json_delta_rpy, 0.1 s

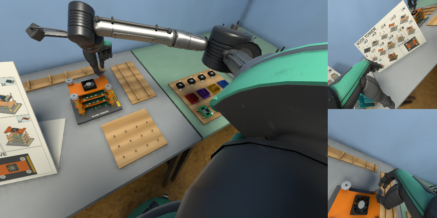R 557 -238 133, 2 -1 -100, 83 -56 2, 23, tips 16 28 123, 23 64 124, 5 67 124, -10 42 56, -22 41 51. L 383 372 213, 0 0 -100, -88 48 0, 96, tips 15 12 123, 21 -106 124, 4 -106 125, -13 -107 122, -28 -104 102. Base. Head -46 46. Camera 112 -57 483, 38 -50 -78, -71 -70 9

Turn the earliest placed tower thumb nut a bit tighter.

{"right": {"position": {"x": -0.2, "y": 0.2, "z": 4.0}, "grip": 0.31, "ring": {"ring_x": 0.1, "ring_y": 0.3, "ring_z": 1.1}, "little": {"little_x": 0.4, "little_y": -0.4, "little_z": 1.9}}}
